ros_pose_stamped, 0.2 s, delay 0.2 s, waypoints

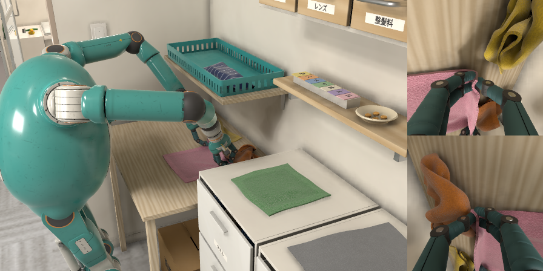R 583 -88 36, 43 13 -89, -90 0 -44, 0, tips 0 -6 144, 12 6 145, -12 8 146. L 582 116 34, 42 -20 -88, 90 0 43, 0, tips 0 8 144, 12 -7 145, -12 -8 145. Base. Camera -68 -1414 868, 34 83 -43, 92 -39 -3
right_pose: {position: {x: 0.5828, y: -0.0878, z: 0.0355}, orientation: {x: -0.696, y: 0.679, z: -0.114, w: 0.202}}
right_gripper: {position: 0.0000}
right_thumb: {thumb_x: 0.0000, thumb_y: -0.0057, thumb_z: 0.1436}
right_index: {index_x: 0.0115, index_y: 0.0058, index_z: 0.1454}
right_middle: {middle_x: -0.0115, middle_y: 0.0082, middle_z: 0.1455}
left_pose: {position: {x: 0.5820, y: 0.1157, z: 0.0344}, orientation: {x: 0.700, y: 0.671, z: 0.085, w: 0.226}}
left_gripper: {position: 0.0000}
left_thumb: {thumb_x: 0.0000, thumb_y: 0.0076, thumb_z: 0.1437}
left_index: {index_x: 0.0115, index_y: -0.0071, index_z: 0.1451}
left_middle: {middle_x: -0.0115, middle_y: -0.0078, middle_z: 0.1452}
base: {forward: 0.0000, left: 0.0000, turn_left: 0.000}

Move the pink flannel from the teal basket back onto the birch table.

right_pose: {position: {x: 0.5742, y: -0.0881, z: 0.0470}, orientation: {x: -0.697, y: 0.680, z: -0.111, w: 0.199}}
right_thumb: {thumb_x: 0.0000, thumb_y: 0.0049, thumb_z: 0.1381}
right_index: {index_x: 0.0115, index_y: -0.0032, index_z: 0.1413}
right_middle: {middle_x: -0.0115, middle_y: -0.0027, middle_z: 0.1408}
left_pose: {position: {x: 0.5744, y: 0.1151, z: 0.0449}, orientation: {x: 0.701, y: 0.671, z: 0.085, w: 0.226}}
left_thumb: {thumb_x: 0.0000, thumb_y: -0.0038, thumb_z: 0.1381}
left_index: {index_x: 0.0115, index_y: 0.0010, index_z: 0.1420}
left_middle: {middle_x: -0.0115, middle_y: 0.0010, middle_z: 0.1414}
base: {forward: 0.0007, left: 0.0002, turn_left: 0.000}
